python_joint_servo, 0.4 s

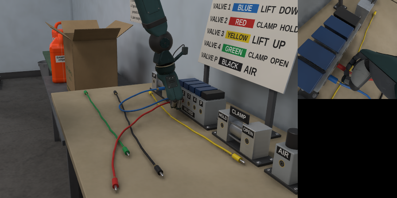R joints 1 86 74 9 96, 624 19 41, 23 59 -77, 2 -80 -61, 0, tips 17 37 106, 19 53 108, 7 44 64. Torso joints 935. Base. Camera 187 -928 406, 32 89 -32, 94 -34 1
arm.servo_j([0.023, 1.499, 1.284, 0.159, 1.672])
arm.gripper.move(0.000)
arm.move_thumb(0.017, 0.037, 0.106)
arm.move_index(0.019, 0.053, 0.108)
arm.move_middle(0.007, 0.044, 0.064)
torso.move(0.935)
base.move(0.000, 0.000, 0.000)

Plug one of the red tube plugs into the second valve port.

arm.servo_j([0.021, 1.526, 1.187, 0.224, 1.673])
arm.gripper.move(0.001)
arm.move_thumb(0.020, 0.057, 0.093)
arm.move_index(0.023, 0.033, 0.093)
arm.move_middle(0.007, 0.044, 0.063)
